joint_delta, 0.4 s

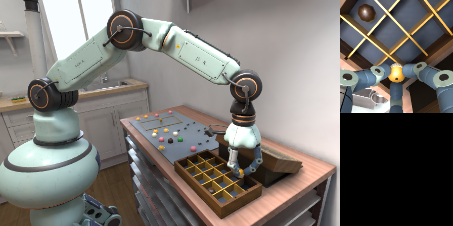R joints 47 51 67 6 58 -64, 413 -466 74, -1 1 -100, 97 24 -1, 18, tips 0 -17 146, 15 9 146, -15 9 146. Torso joints 279. Base. Camera 28 -789 425, 44 84 -32, 87 -48 -8

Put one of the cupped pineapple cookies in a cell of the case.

R511540438498519492485t500506497i493496497m508496497
